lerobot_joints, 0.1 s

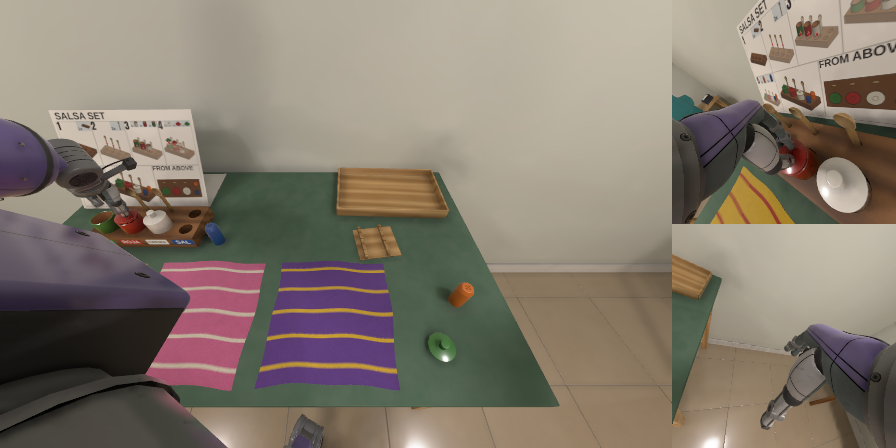R joints 79 90 -41 106 -96 71 -163, 458 -440 313, 0 0 -100, 100 0 0, 96, tips 15 -12 123, 21 106 124, 4 106 125, -13 107 122. L joints 46 105 -70 80 62 -38 88, 246 754 109, -5 5 -100, -17 -98 -4, 7, tips 15 -33 124, 24 -54 125, 7 -57 126, -10 -43 55. Torso joints 469. Base. Head 28 48. Camera 138 37 536, 59 31 -74, 47 -88 0
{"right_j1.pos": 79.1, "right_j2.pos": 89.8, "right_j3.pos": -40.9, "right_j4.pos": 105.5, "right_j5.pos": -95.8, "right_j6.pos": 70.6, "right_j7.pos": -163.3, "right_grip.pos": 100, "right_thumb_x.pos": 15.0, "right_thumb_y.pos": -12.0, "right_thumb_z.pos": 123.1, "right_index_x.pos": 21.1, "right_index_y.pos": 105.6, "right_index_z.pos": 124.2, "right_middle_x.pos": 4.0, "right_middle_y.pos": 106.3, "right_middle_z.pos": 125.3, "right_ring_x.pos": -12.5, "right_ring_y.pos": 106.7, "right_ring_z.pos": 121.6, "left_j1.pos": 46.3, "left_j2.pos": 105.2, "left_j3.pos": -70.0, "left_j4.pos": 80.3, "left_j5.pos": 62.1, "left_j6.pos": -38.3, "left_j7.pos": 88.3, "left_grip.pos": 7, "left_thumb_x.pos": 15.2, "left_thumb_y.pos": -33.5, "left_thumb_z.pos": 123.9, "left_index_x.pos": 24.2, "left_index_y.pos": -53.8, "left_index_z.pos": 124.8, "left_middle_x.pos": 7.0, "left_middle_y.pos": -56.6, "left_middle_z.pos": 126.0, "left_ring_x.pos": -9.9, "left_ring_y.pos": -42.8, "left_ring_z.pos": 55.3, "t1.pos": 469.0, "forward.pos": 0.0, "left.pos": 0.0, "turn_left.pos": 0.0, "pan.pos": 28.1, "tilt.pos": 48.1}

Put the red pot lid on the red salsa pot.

{"right_j1.pos": 79.1, "right_j2.pos": 89.8, "right_j3.pos": -41.0, "right_j4.pos": 105.5, "right_j5.pos": -95.8, "right_j6.pos": 70.6, "right_j7.pos": -163.3, "right_grip.pos": 100, "right_thumb_x.pos": 14.9, "right_thumb_y.pos": -12.0, "right_thumb_z.pos": 123.1, "right_index_x.pos": 21.1, "right_index_y.pos": 105.6, "right_index_z.pos": 124.3, "right_middle_x.pos": 3.9, "right_middle_y.pos": 106.3, "right_middle_z.pos": 125.3, "right_ring_x.pos": -12.6, "right_ring_y.pos": 106.7, "right_ring_z.pos": 121.6, "left_j1.pos": 46.1, "left_j2.pos": 104.8, "left_j3.pos": -70.3, "left_j4.pos": 80.4, "left_j5.pos": 60.7, "left_j6.pos": -38.2, "left_j7.pos": 89.5, "left_grip.pos": 0, "left_thumb_x.pos": 14.5, "left_thumb_y.pos": -44.9, "left_thumb_z.pos": 120.2, "left_index_x.pos": 22.6, "left_index_y.pos": -50.3, "left_index_z.pos": 124.0, "left_middle_x.pos": 6.3, "left_middle_y.pos": -48.9, "left_middle_z.pos": 122.6, "left_ring_x.pos": -9.9, "left_ring_y.pos": -42.9, "left_ring_z.pos": 55.2, "t1.pos": 469.1, "forward.pos": 0.0, "left.pos": -0.1, "turn_left.pos": 0.0, "pan.pos": 28.1, "tilt.pos": 48.0}
